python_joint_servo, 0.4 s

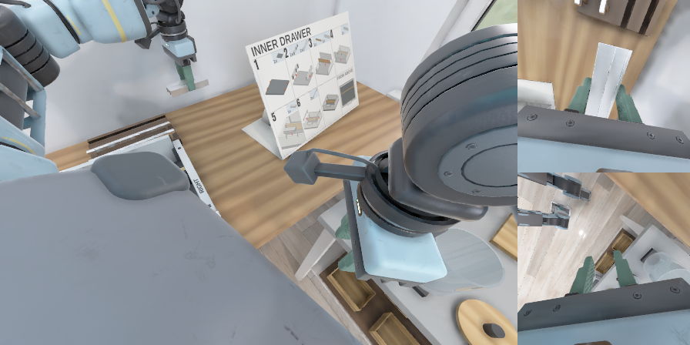R joints 127 9 -78 117 103 -98 -13, 330 18 169, 0 0 -100, 84 54 0, 32. L joints 145 75 -111 75 -85 95 -12, 487 597 138, 0 0 -100, 20 98 0, 39. Torso joints 368. Base. Head 41 52. Camera 187 50 442, 47 41 -78, 66 -75 0
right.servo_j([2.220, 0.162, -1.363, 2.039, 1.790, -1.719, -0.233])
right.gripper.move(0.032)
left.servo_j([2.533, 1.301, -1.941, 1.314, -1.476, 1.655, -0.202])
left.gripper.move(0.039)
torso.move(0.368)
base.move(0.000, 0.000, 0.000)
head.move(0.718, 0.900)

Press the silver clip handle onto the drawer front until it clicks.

right.servo_j([2.220, 0.163, -1.363, 2.041, 1.790, -1.719, -0.232])
left.servo_j([2.534, 1.302, -1.940, 1.315, -1.476, 1.655, -0.201])
left.gripper.move(0.000)
base.move(-0.116, 0.011, 0.102)
